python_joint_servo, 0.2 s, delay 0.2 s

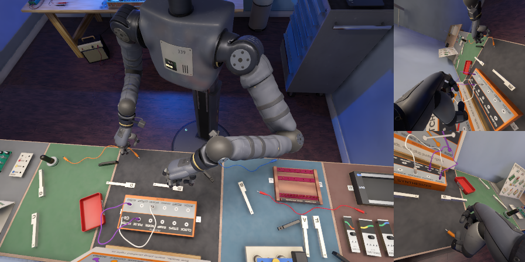R joints -8 23 -25 128 -3 -79 48, 402 -157 92, 2 15 -99, 98 -20 -1, 10, tips 18 29 106, 17 66 108, 7 43 74, -10 40 66, -21 39 60. L joints 26 47 -22 128 61 -71 -36, 483 170 283, 48 4 -88, -24 97 -9, 15, tips 17 -25 106, 17 -68 108, 6 -43 74, -10 -40 66, -21 -39 59. Torso joints 844. Base. Camera 572 326 944, -40 -25 -88, -43 90 -6
right.servo_j([-0.134, 0.406, -0.435, 2.239, -0.048, -1.380, 0.846])
right.gripper.move(0.010)
right.move_thumb(0.018, 0.029, 0.106)
right.move_index(0.017, 0.066, 0.108)
right.move_middle(0.007, 0.043, 0.074)
right.move_ring(-0.010, 0.040, 0.066)
right.move_little(-0.021, 0.039, 0.060)
left.servo_j([0.448, 0.816, -0.377, 2.240, 1.073, -1.242, -0.628])
left.gripper.move(0.015)
left.move_thumb(0.017, -0.025, 0.106)
left.move_index(0.017, -0.068, 0.108)
left.move_middle(0.006, -0.043, 0.074)
left.move_ring(-0.010, -0.040, 0.066)
left.move_little(-0.021, -0.039, 0.059)
torso.move(0.844)
base.move(0.000, 0.000, 0.000)

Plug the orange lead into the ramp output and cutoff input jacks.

right.servo_j([-0.224, 0.380, -0.415, 2.158, -0.165, -1.258, 0.943])
right.move_index(0.018, 0.066, 0.107)
right.move_ring(-0.010, 0.040, 0.067)
left.move_thumb(0.017, -0.025, 0.107)
left.move_little(-0.021, -0.039, 0.060)
